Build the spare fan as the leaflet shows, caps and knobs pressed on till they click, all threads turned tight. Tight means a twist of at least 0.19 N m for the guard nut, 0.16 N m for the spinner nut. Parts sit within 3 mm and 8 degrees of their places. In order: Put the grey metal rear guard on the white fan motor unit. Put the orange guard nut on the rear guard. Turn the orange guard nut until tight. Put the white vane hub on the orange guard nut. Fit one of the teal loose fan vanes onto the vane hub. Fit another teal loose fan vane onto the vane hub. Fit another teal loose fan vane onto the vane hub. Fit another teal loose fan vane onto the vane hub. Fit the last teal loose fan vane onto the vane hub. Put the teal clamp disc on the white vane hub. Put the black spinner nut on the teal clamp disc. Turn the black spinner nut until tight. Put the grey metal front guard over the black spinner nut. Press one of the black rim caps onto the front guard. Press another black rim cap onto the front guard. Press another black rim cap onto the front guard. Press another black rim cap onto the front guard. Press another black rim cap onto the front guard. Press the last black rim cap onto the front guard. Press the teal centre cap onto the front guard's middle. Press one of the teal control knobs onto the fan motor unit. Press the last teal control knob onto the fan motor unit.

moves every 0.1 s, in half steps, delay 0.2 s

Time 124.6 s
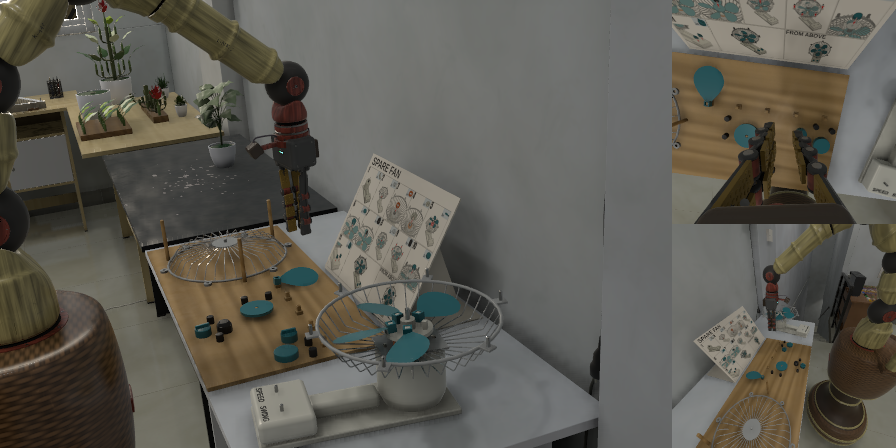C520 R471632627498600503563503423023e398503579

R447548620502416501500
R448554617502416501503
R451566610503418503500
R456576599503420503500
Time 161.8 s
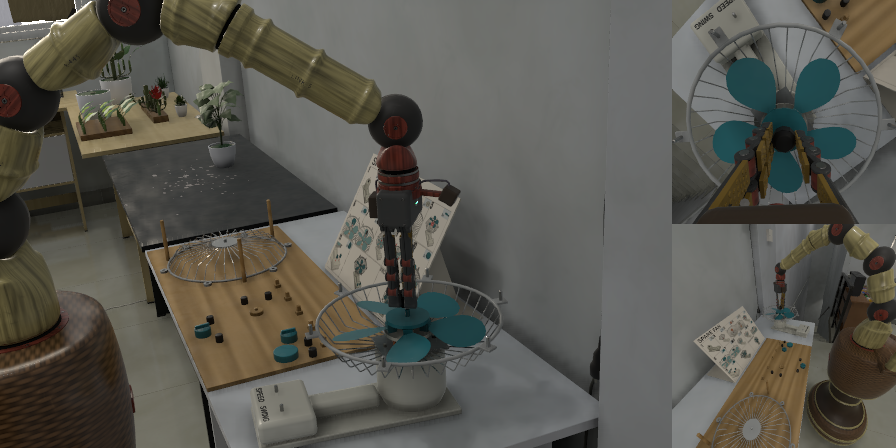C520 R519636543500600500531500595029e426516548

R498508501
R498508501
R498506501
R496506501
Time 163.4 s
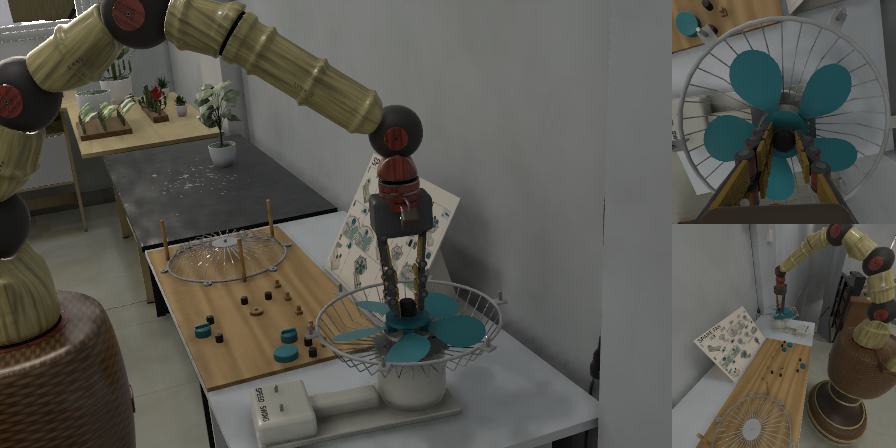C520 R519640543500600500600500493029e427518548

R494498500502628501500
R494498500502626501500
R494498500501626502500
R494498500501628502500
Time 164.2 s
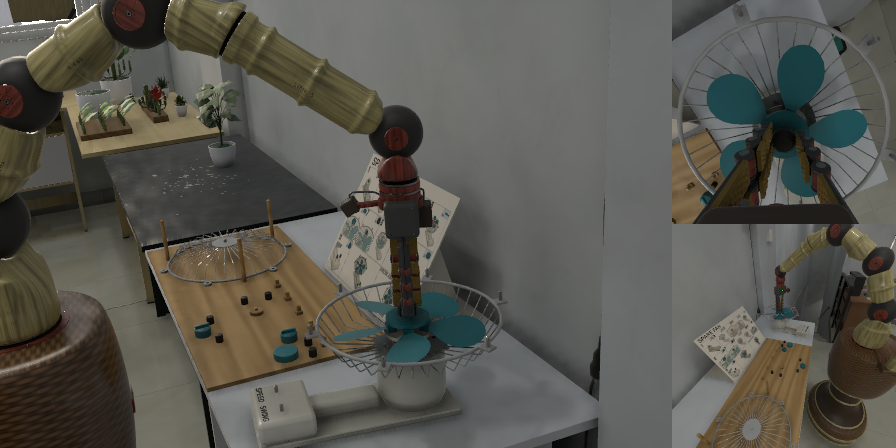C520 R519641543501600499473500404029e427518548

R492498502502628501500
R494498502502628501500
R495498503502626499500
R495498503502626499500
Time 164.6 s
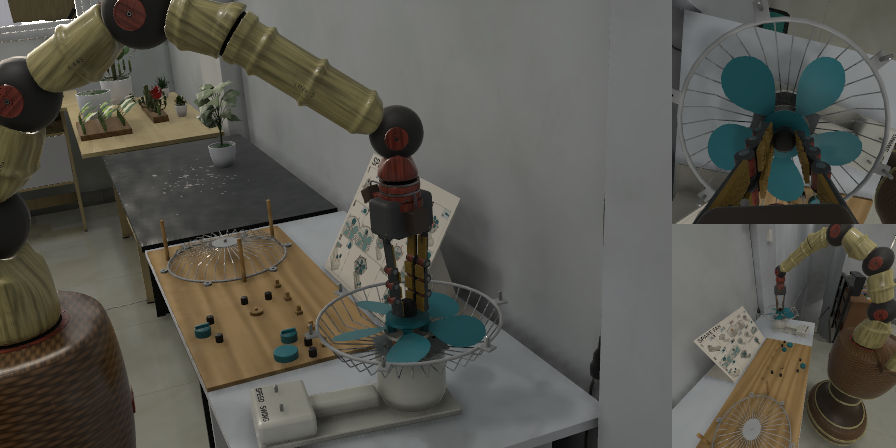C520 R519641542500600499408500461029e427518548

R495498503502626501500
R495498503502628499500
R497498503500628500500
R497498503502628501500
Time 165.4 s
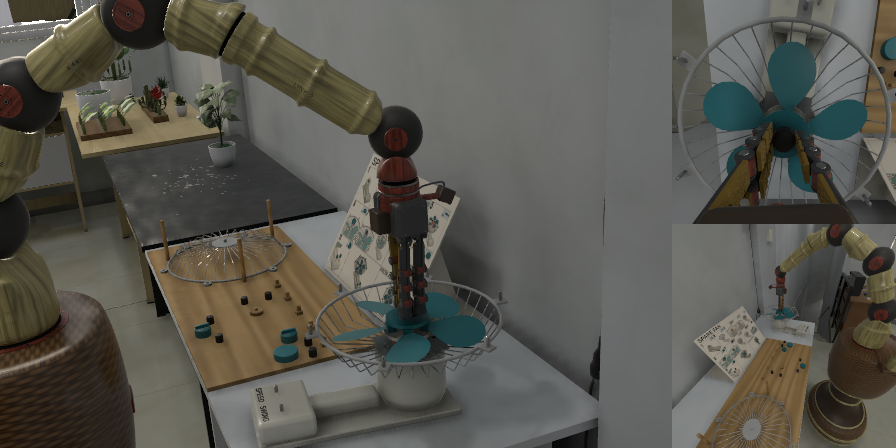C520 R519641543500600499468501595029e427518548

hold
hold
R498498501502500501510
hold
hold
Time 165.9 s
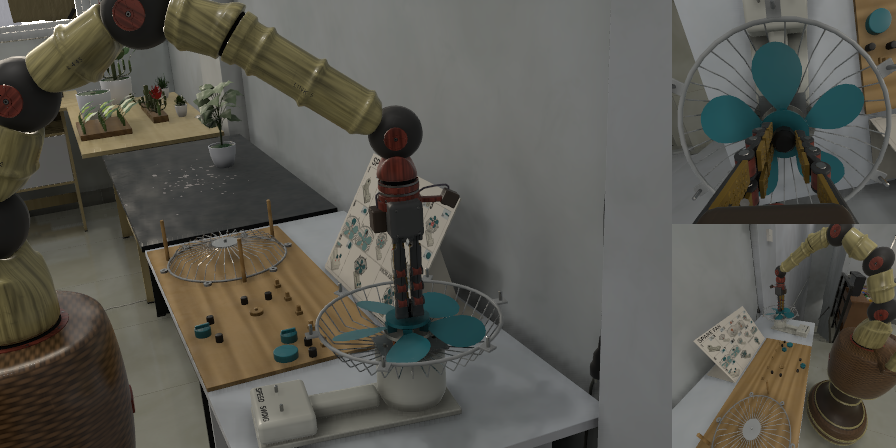C520 R519641543500600499482501598029e427518548

hold
hold
hold
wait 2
R496496501
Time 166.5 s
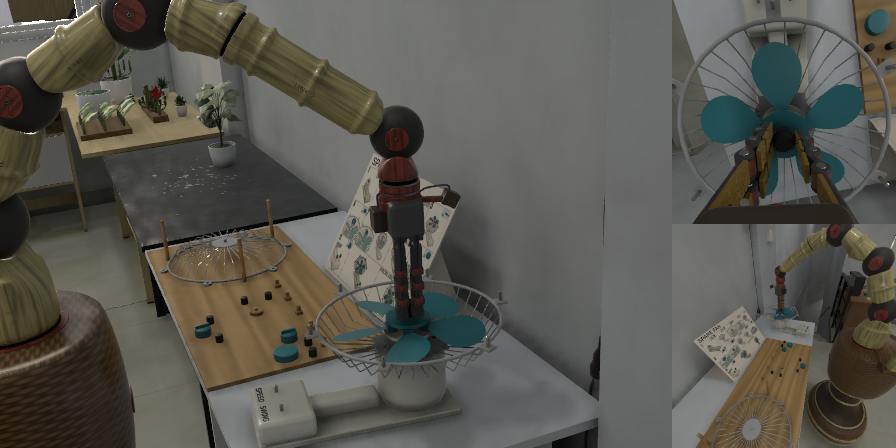C520 R519641543499600500482500598030e428518548

hold
R496496501499474498500
R498496501499428498500
R499494502499390498500
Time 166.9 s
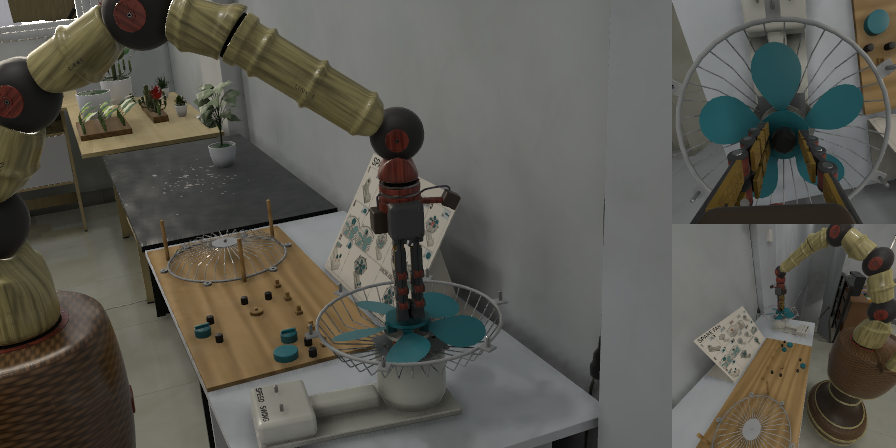C520 R519641543499600500481499598039e428518547

R499494502500378500500
R498496501499376498500
R498498501499376498500
R496496501499376498500
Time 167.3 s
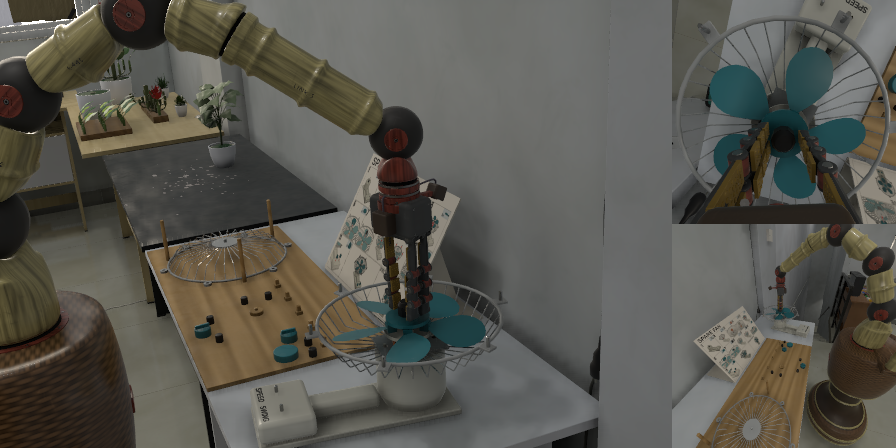C520 R519641543500600500427500568039e428518547

R496494501500376500500
R496496501500376500500
R498496501499376498500
R498498501499376498500
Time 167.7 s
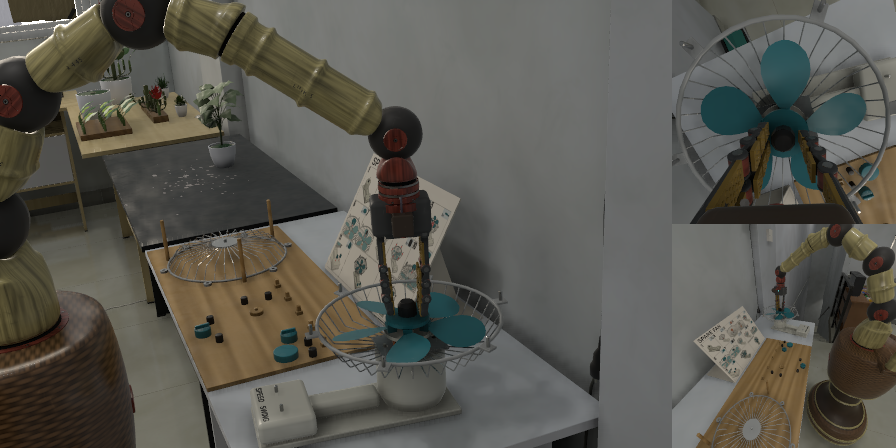C520 R519641543500600500401500488039e427518547

R498496501499376498500
R496496501498376501500
R498496501500376500500
R499496502500376500500
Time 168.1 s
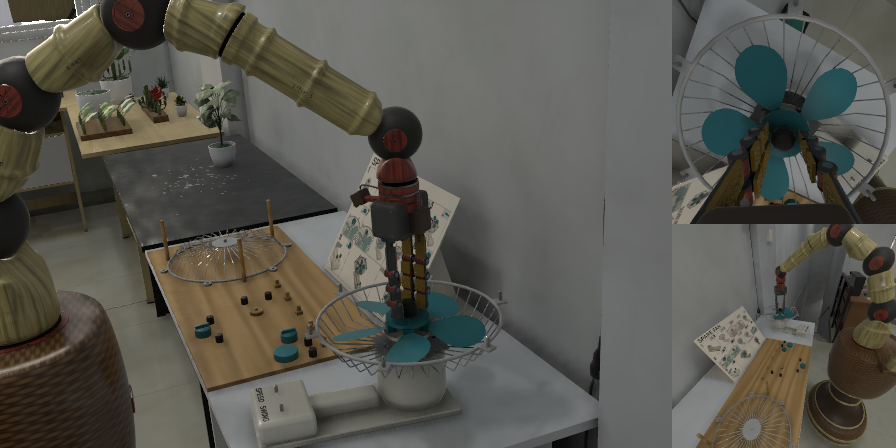C520 R519641543500600500455500411039e427518547

R498496501499376498500
R496496501499376498500
R496496501499376498500
R498496501499376498500
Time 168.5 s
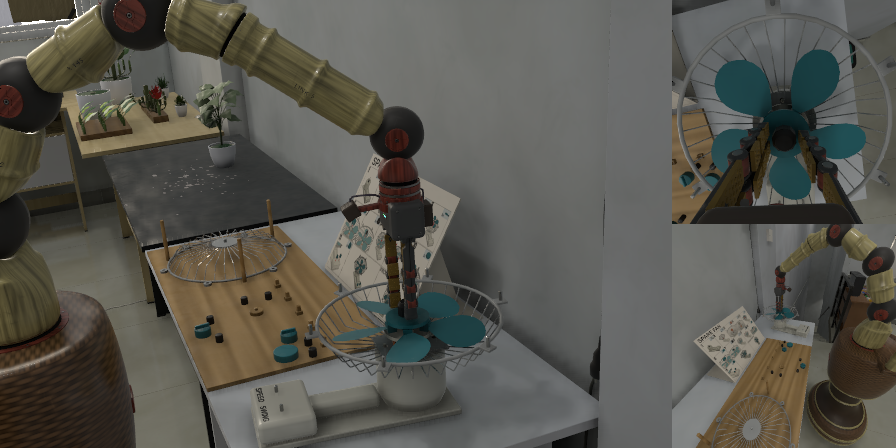C520 R519641543500600500539500408039e427518547

R498496501499376498500
R498496501500376500500
R497496503500376500500
R499496502499376498500
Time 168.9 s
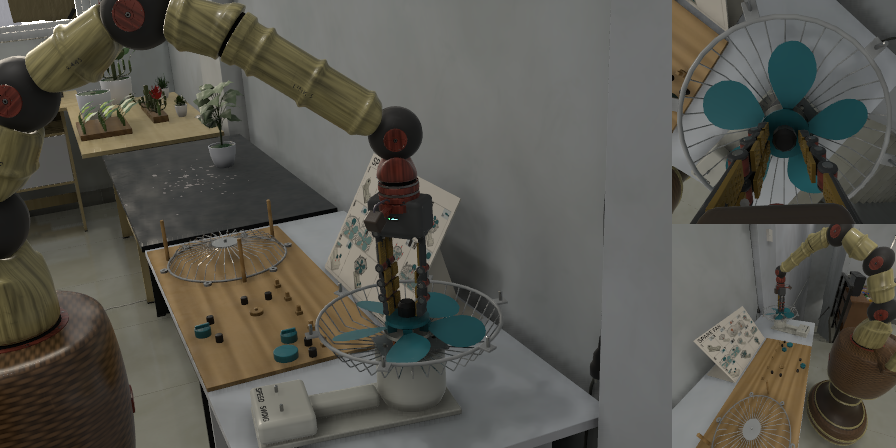C520 R519641543500600500592500461039e427518547

R496496501499376498500
R496496501499376498500
R496496501499376498500
R498496501500402500461
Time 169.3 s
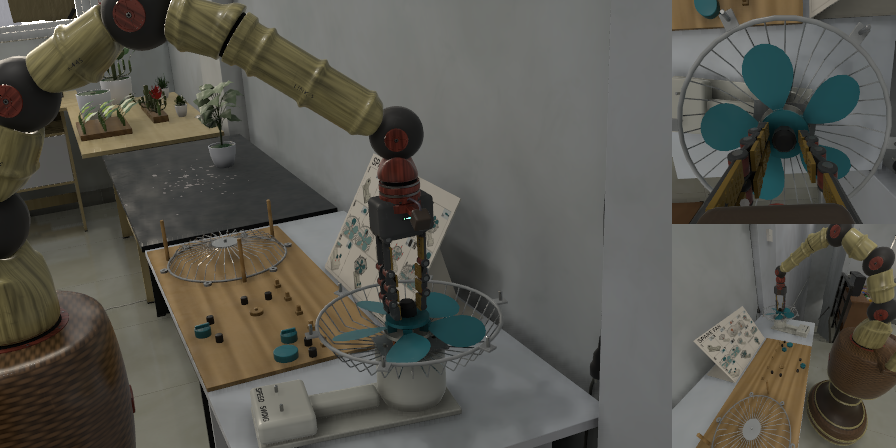C520 R519641543500600500589500545039e427518547

R498496501500450500500
R498498501500486500500
hold
hold
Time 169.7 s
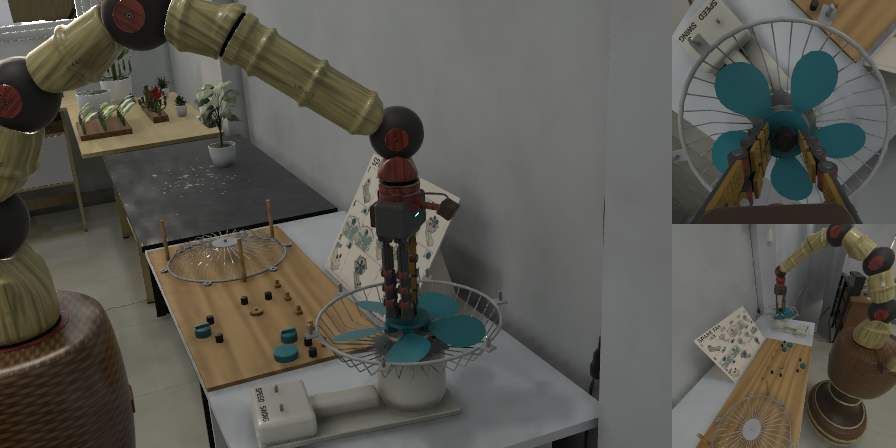C520 R519641543499600500543500590039e428518547

hold
hold
hold
hold
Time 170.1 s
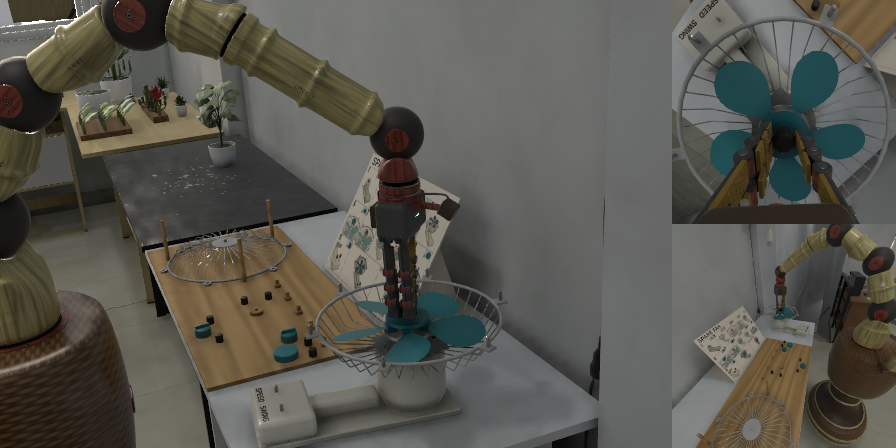C520 R519641543500600500543500590030e428518547

hold
hold
hold
R496496501500548500500
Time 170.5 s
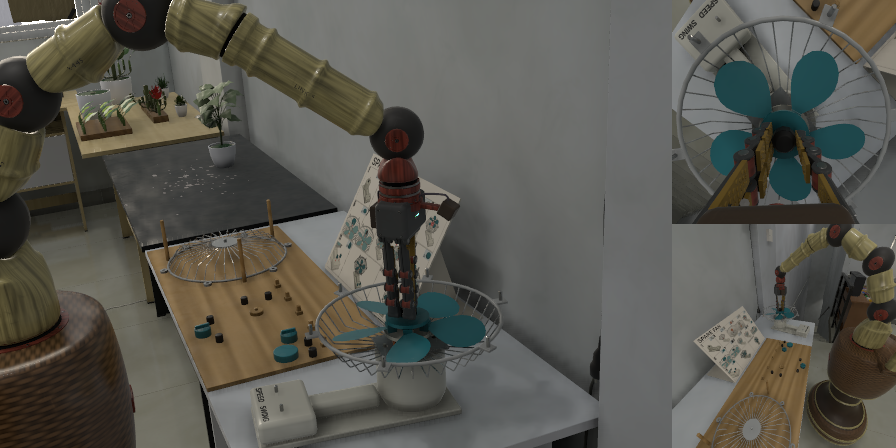C520 R519641543500600500543500590030e428518547

R496496501500596500500
R496496501500622500500
R496496501500624500500
R496496499501626502500
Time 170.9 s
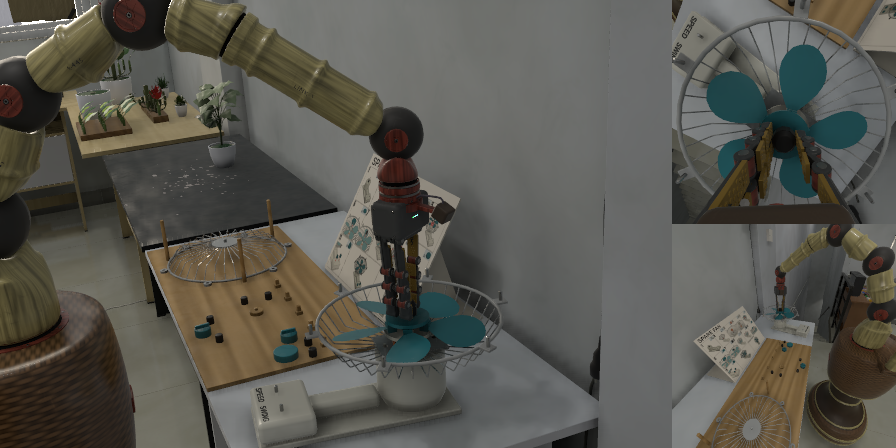C520 R519641543500600500569500573030e427518547

R496496499501626502500
R496496499501626502500
R496496499501624502500
R496496499501624502500
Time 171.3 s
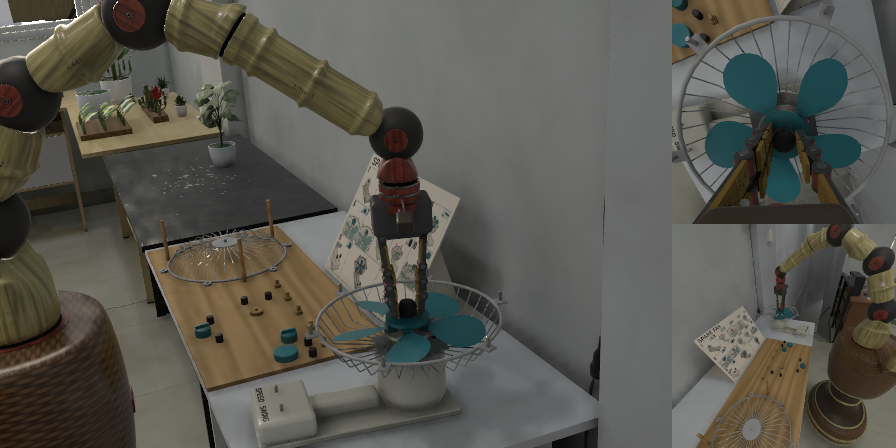C520 R519641543500600500599500484030e427518547

R494496500501626502500
R496496501501626502500
R496496501501624502500
R496496501501624502500
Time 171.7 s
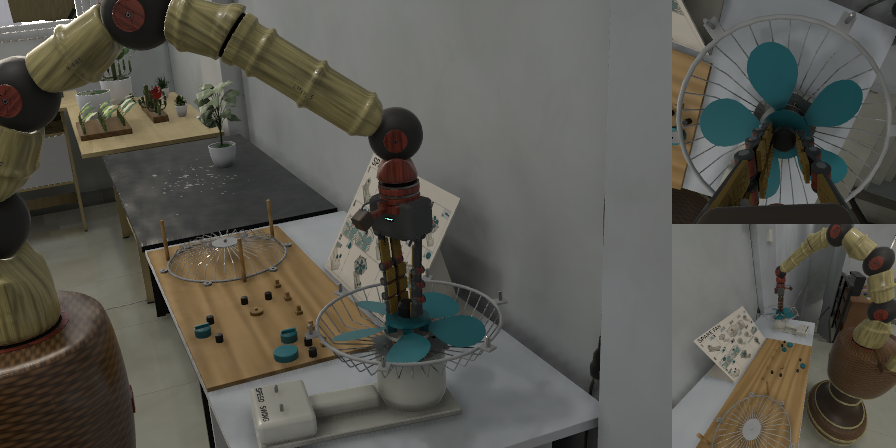C520 R519641543501600500551500414029e427518547

R496496501501624502500
R496496501501624502500
R496496501501624502500
R496496501502626501500
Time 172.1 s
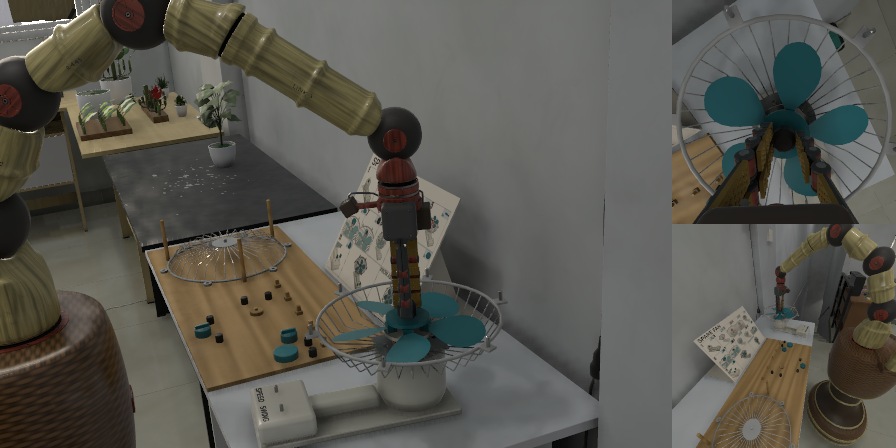C520 R519641543501600500467500406029e427518548

R496496501502626501500
R496496501502624501500
R496496501500624500500
R496496501500624500500
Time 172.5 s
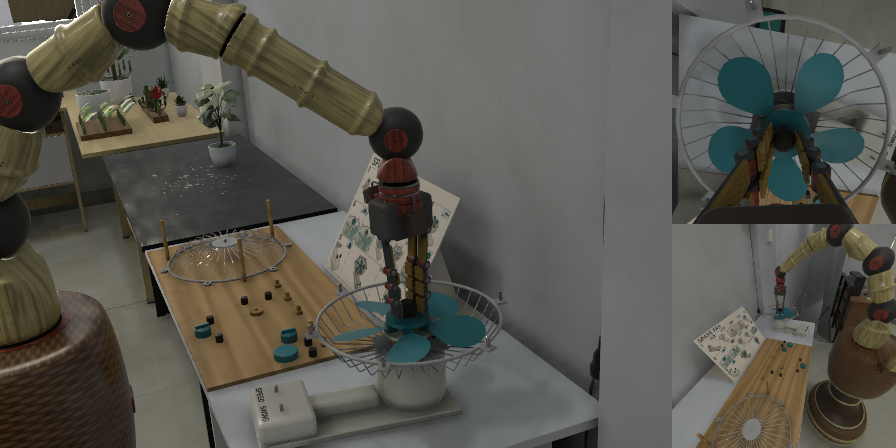C520 R519641543500600500406500465029e427518548

R496496501500624500500
R494496502501624502500
R494496502500624500500
R494496502500624500500
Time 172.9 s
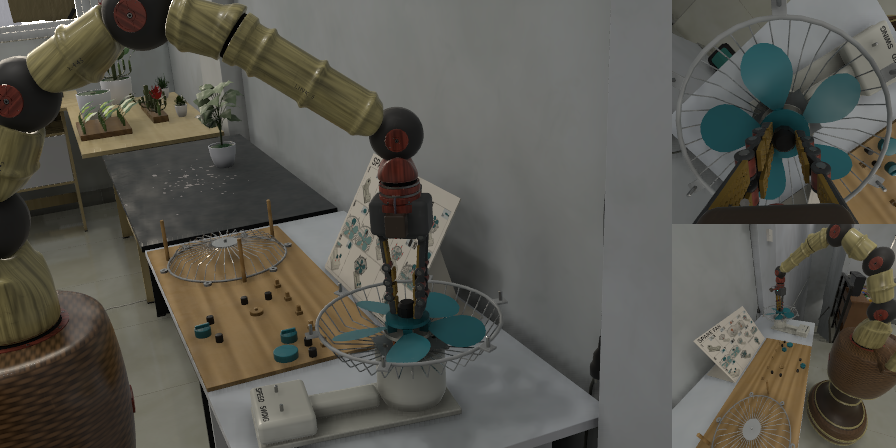C520 R519641543500600499413500549029e428518548

R494496502502618501500
R494496502501578502500
hold
hold
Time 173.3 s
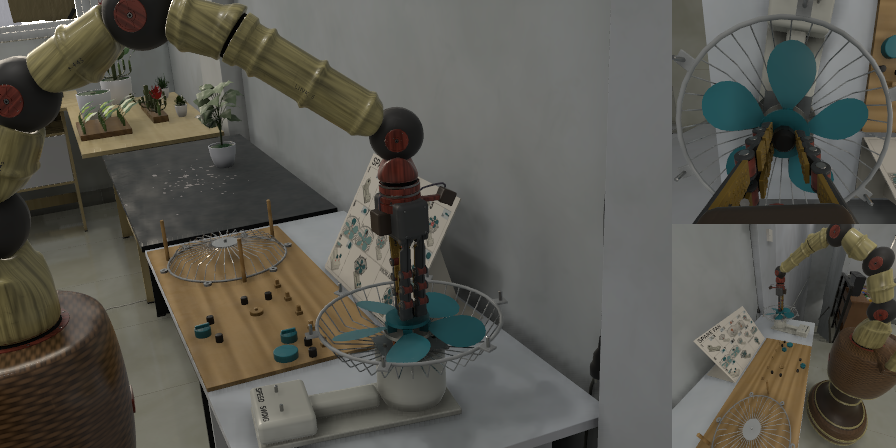C520 R519641543500600500477500597029e427518548

hold
R496496501500500500500
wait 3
R498496501500500500500
hold
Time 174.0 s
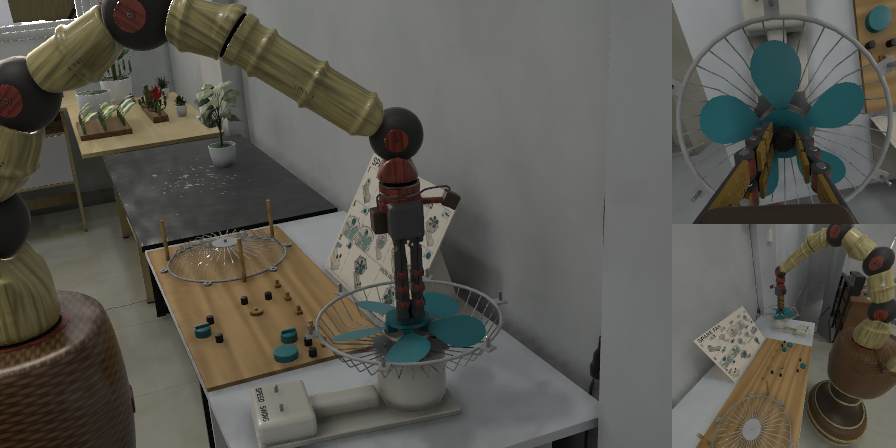C520 R519641543500600500483500599029e427518548

hold
hold
R498496501500500500510
hold
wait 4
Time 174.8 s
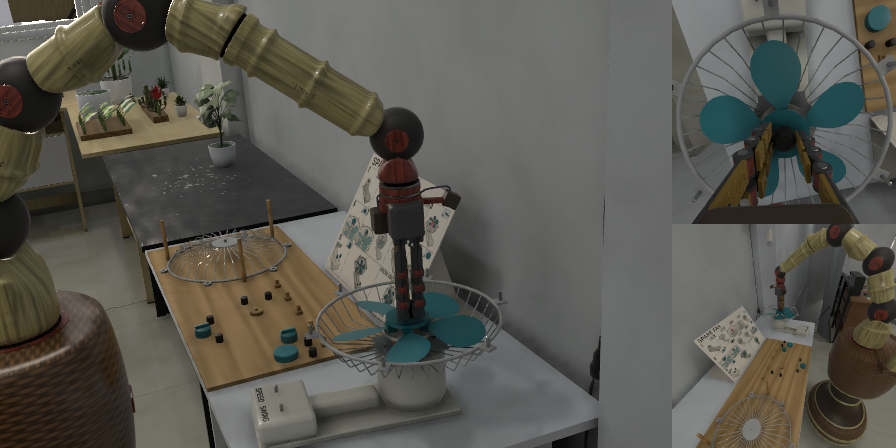C520 R519641543500600500483500599037e428519547

R497496503500488500500
R494496502500452500500
R494496502500416500500
R496496501500392500500
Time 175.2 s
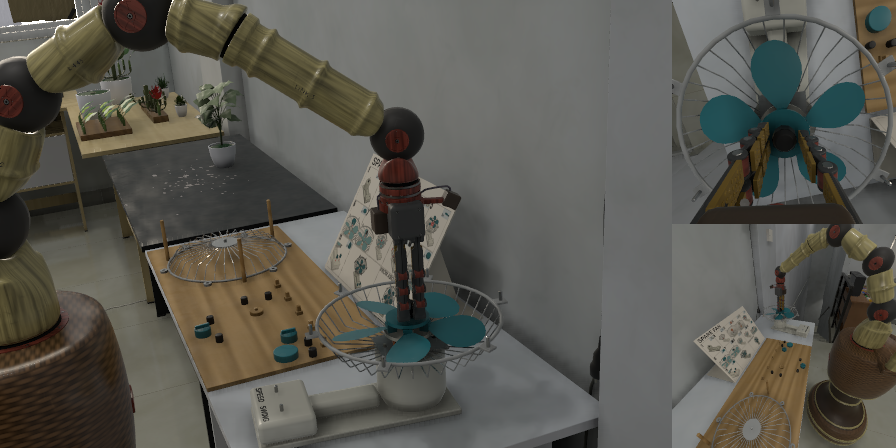C520 R519641543500600500481500598039e428519548

R496496501500380500500
R498496501500376500500
R498496501499376498500
R498496501499376498500
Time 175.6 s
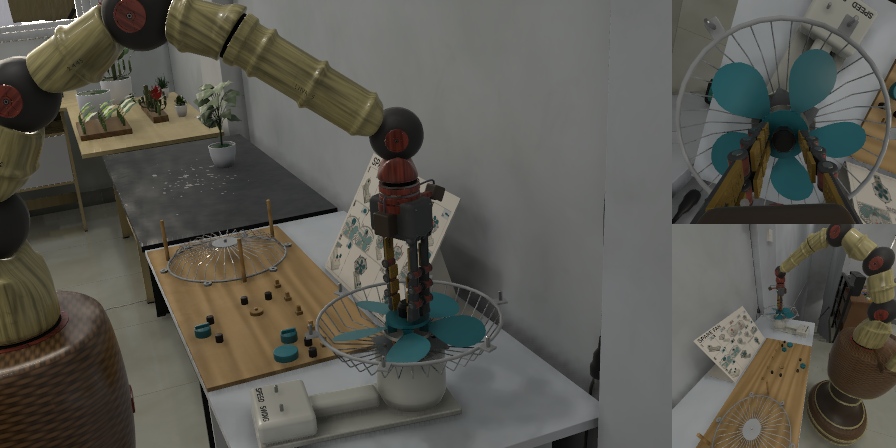C520 R519641543500600500416500554039e428518548

R496496501500376500500
R496496501500376500500
R499496502500376500500
R498496501500376500500
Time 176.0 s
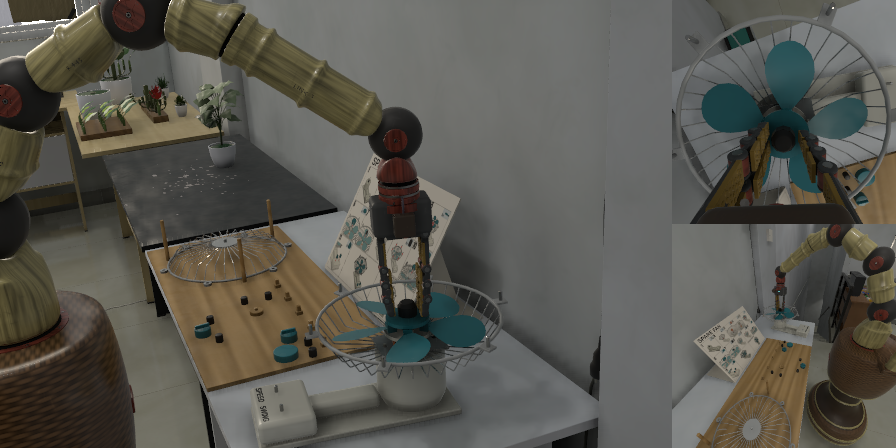C520 R519641543500600500404500471039e427518548

R496496501500376500500
R496496501499376498500
R498496501499376498500
R498496501500376500500
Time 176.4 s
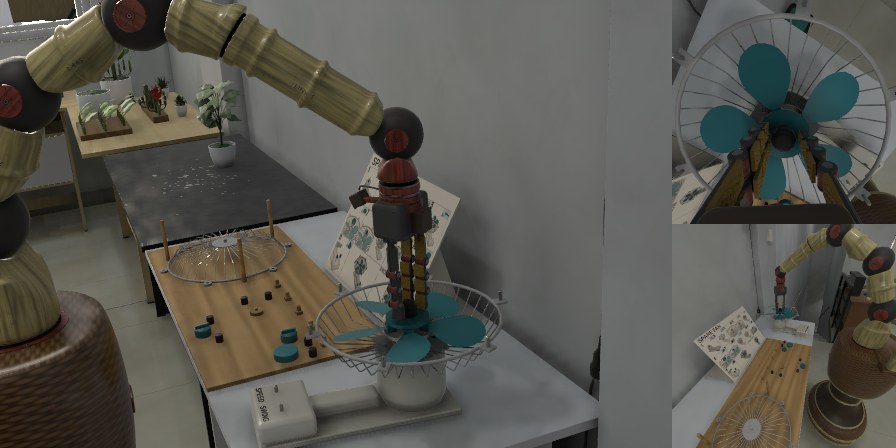C520 R519641543500600500460500408039e427518547

R498498501500376500500
R499496502499376498500
R496496501499376498500
R496494501499376498500
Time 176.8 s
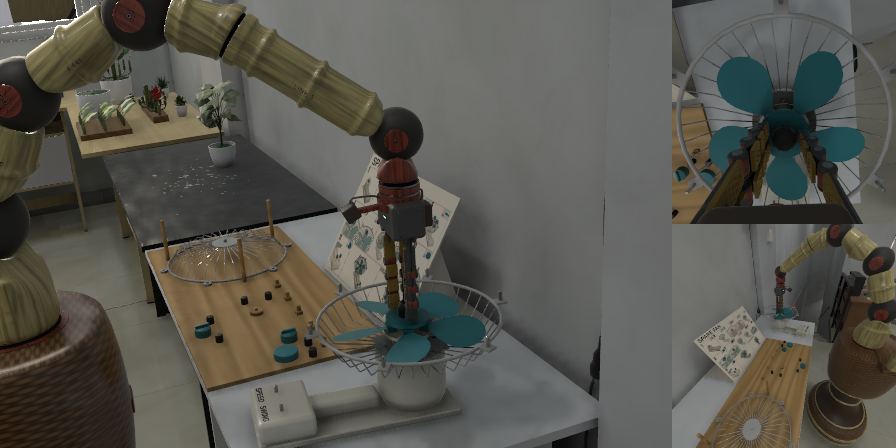C520 R519641543500600500535500406039e428519547

R496496501500376500500
R498496501500376500500
R498498501499376498500
R498496501499378498500
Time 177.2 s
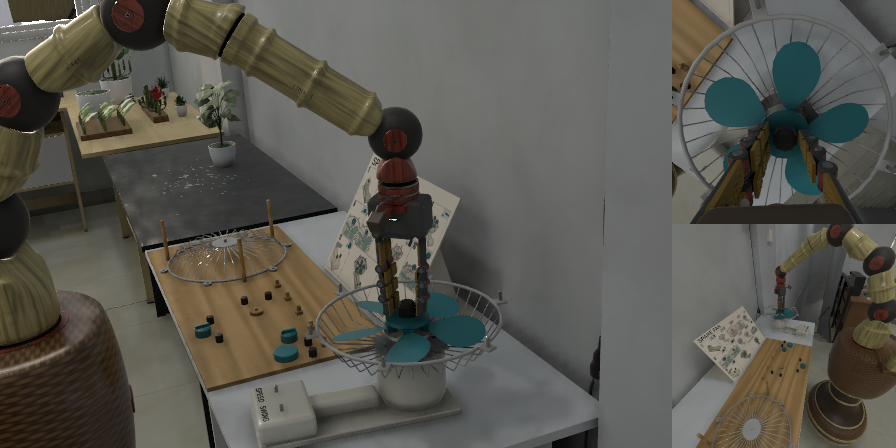C520 R519641543500600501597500477039e428519547

R496496501499378498500
R497496503499376498500
R499496502499378498461
R498496501500414500500
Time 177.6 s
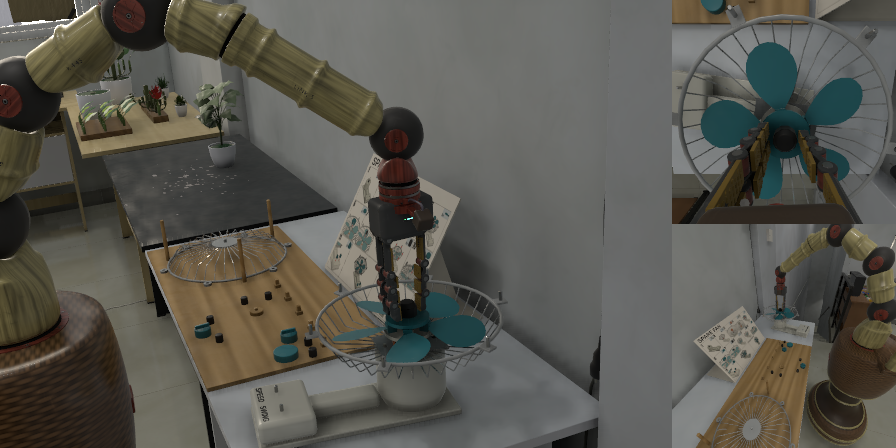C520 R519641543500600500581500559039e427518547

R498496501500462500500
hold
hold
hold
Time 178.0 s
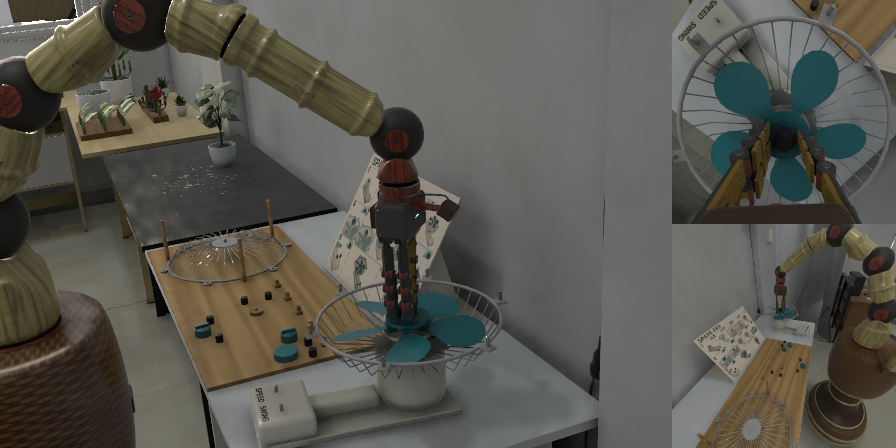C520 R519641543500600500544500590031e428519547

hold
hold
hold
hold
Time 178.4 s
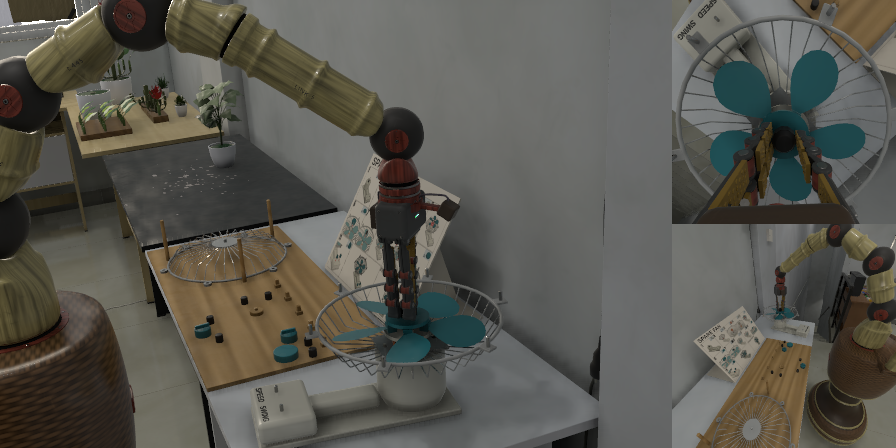C520 R519641543500600500544500590030e428519547

R496496501500548500500
R496496501500596500500
R496496501500622500500
R496496501501624502500
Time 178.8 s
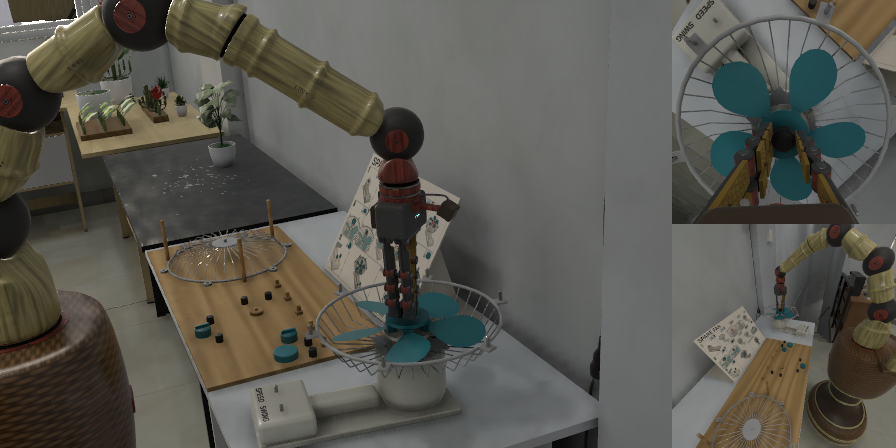C520 R519641543500600500562500579029e427518547

R496496501501624502500
R494496502501624502500
R494496502501624502500
R494496502501624502500
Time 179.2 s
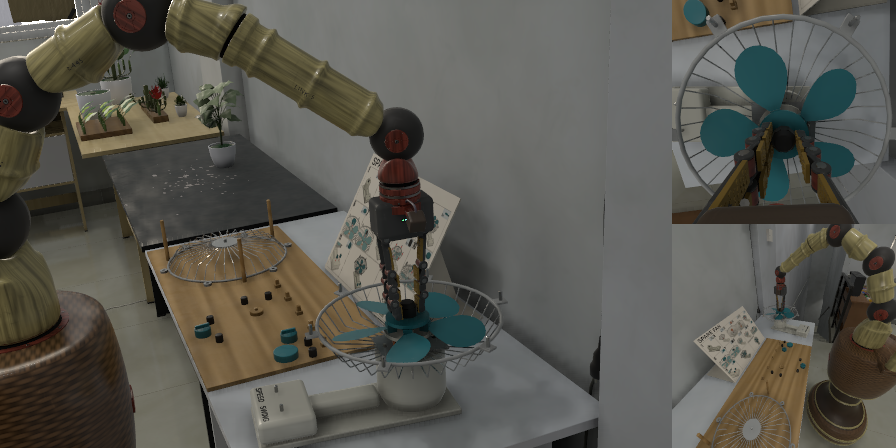C520 R519641543500600500599500515029e427518547

R494496502501624502500
R494496502501624502500
R494496502501624502500
R494496502501624502500
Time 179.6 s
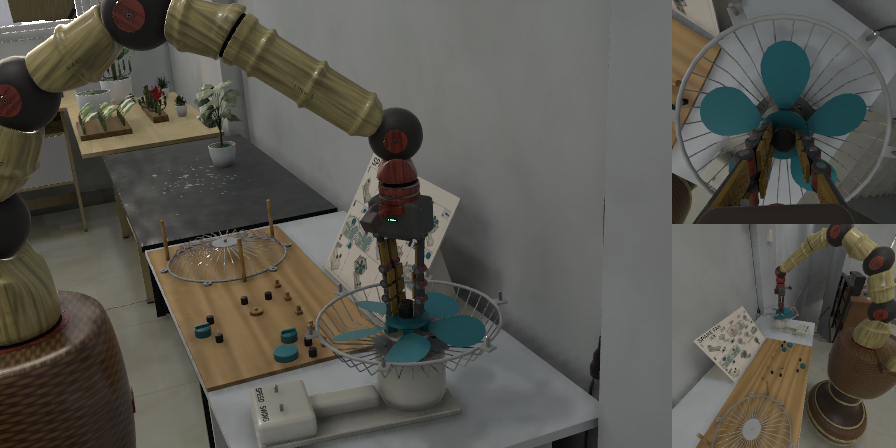C520 R519641543501600500568499426029e427518547

R494496502501624502500
R494496502502624501500
R494496502502624501500
R497496503502624501500
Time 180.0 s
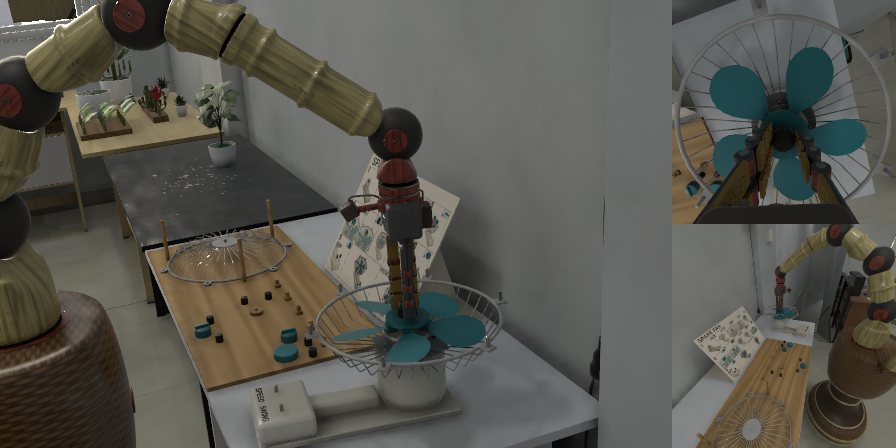C520 R519641543501600499488499401029e427518548

R497496503502624501500
R497496503502624499500
R496496501500624500500
R496496501500624500500
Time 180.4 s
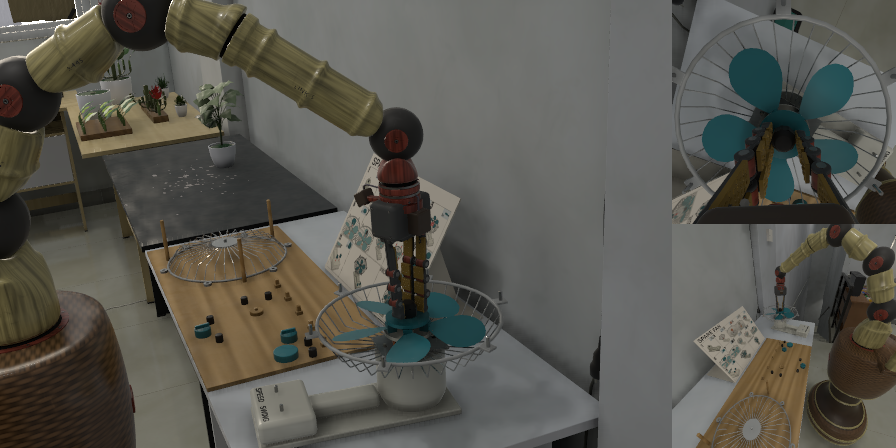C520 R519641543500600500416500445029e427518548

R496496501500624500500
R496496501500624500500
R496496501500624500500
R496496501500624500500
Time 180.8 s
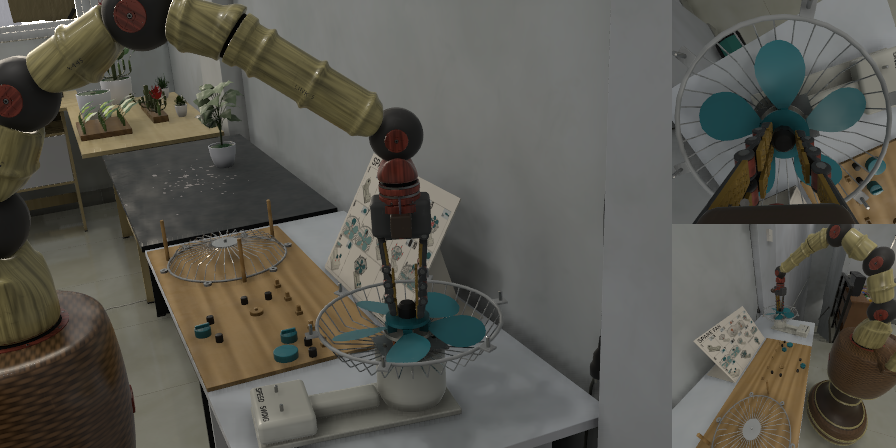C520 R519641543500600499402500518029e427518548

R496496501500624500500
R496496501502616499500
R496496501502576499500
R496496499501532502500
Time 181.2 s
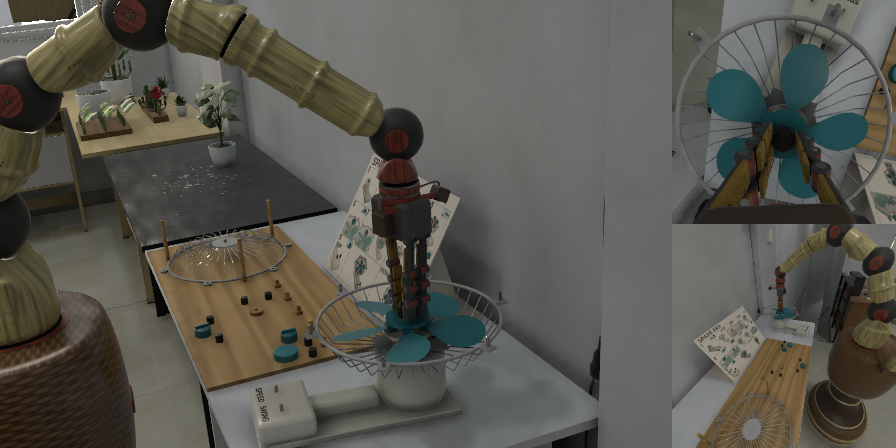C520 R519642543500600499460500592029e427518548

R496496499501506502500
hold
hold
R496496501500500500500
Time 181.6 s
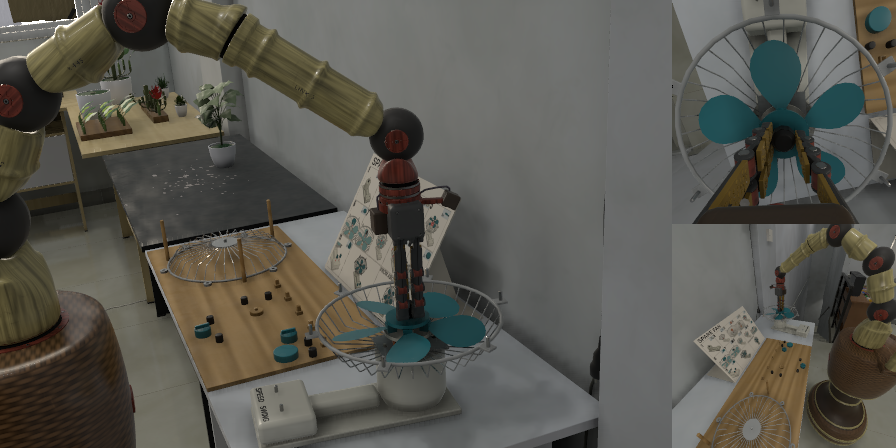C520 R519642543500600500483500598029e427518548

hold
hold
hold
R496496501500498500510
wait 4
R498496501
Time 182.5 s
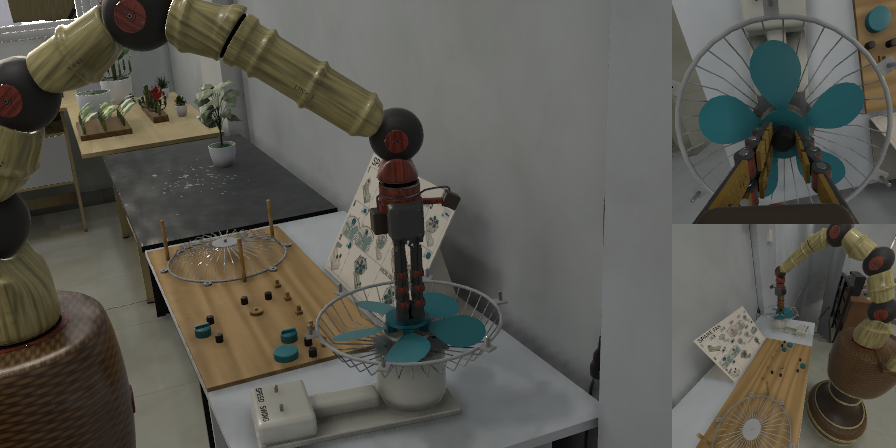C520 R519642543500600500483500599031e427519548

R498496501500482500500
R498496501500440500500
R498496501500402500500
R496496501500382500500
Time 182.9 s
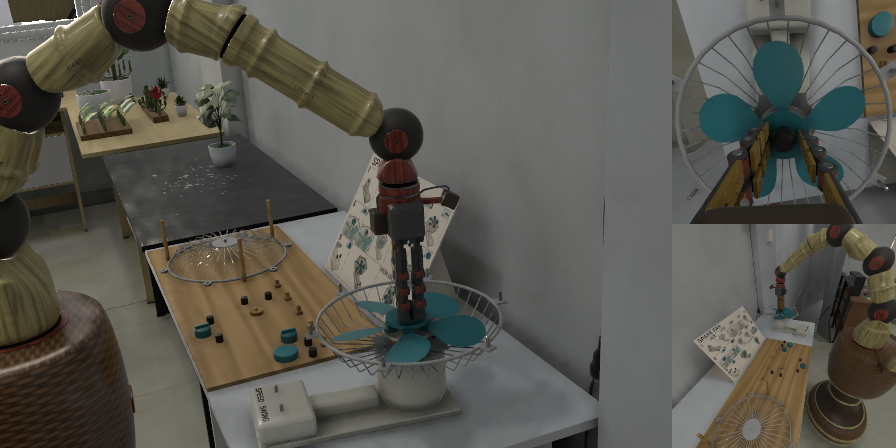C520 R519641543500600500466500594039e428519548

R496496501499378498500
R498496501499376498500
R498496501500376500500
R496496501500376500500
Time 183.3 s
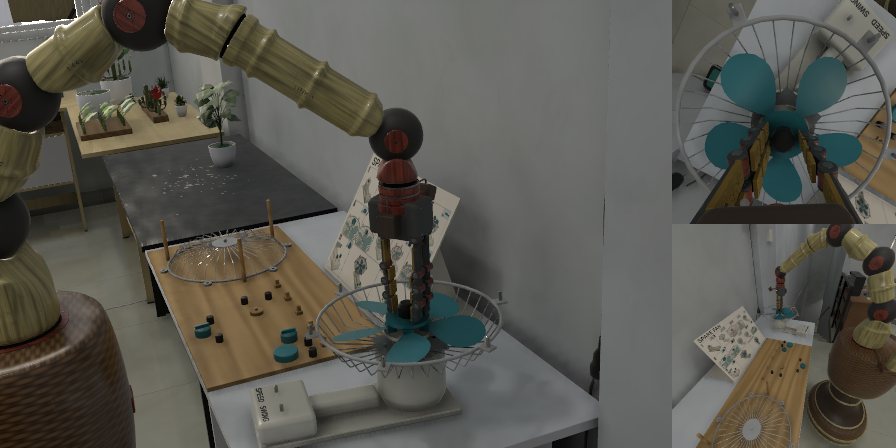C520 R519641543500600500407500538039e427518548

R496496501500376500500
R498496501499376498500
R498496501500376500500
R496496501500376500500
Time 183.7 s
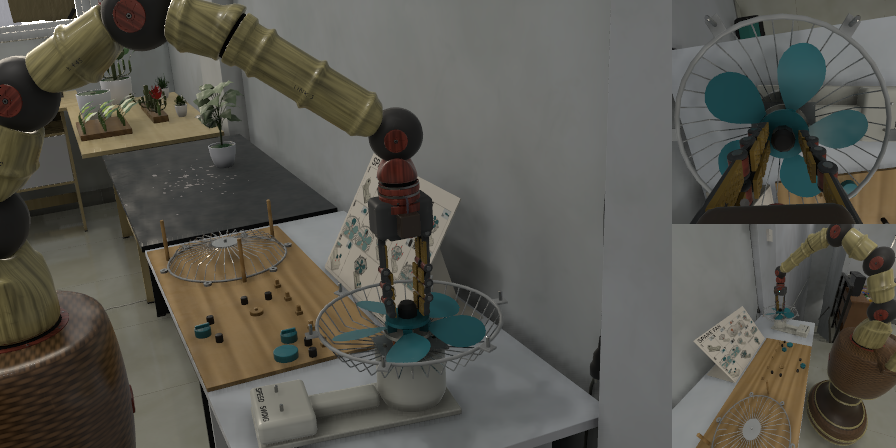C520 R519641543500600500407500463039e427518548

R496496501500376500500
R498496501499376498500
R499496502499376498500
R498498501499376498500
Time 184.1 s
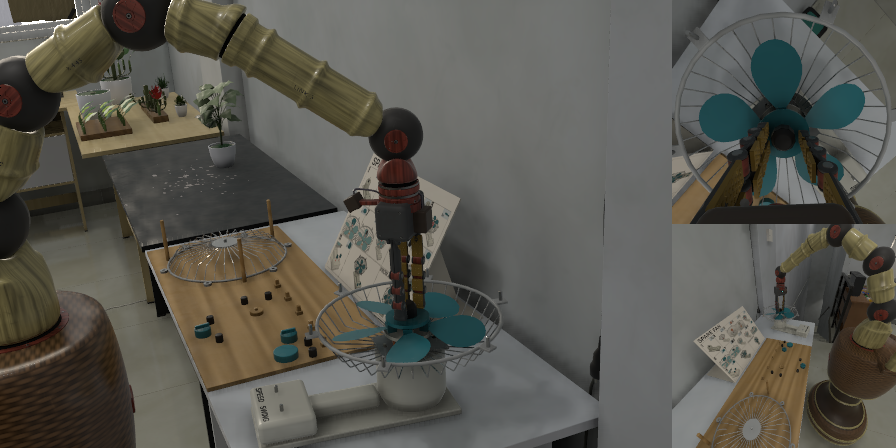C520 R519641543500600500479500402039e427518547

R496498501500376500500
R496496501500376500500
R499496502500376500500
R498496501499376498500
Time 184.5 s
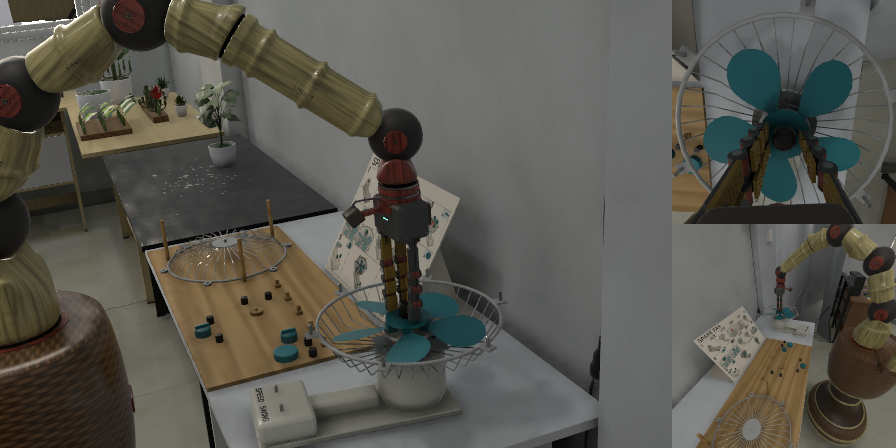C520 R519642543500600500561501421039e427519547

R498496501499376498500
R498496501499376498500
R498496501499376498500
R496496501499376498500
